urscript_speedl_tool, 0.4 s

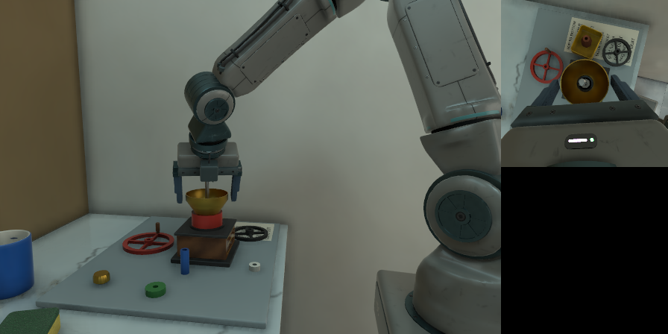R -87 176 679, -9 87 49, 98 0 18, 100. Camera 316, 0 17 99, 100 -1 0

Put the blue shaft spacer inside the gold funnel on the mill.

speedl(in_tool([0.057, 0.001, -0.100, 0.00, 0.00, 0.00]), a=5)
rq_move(23)
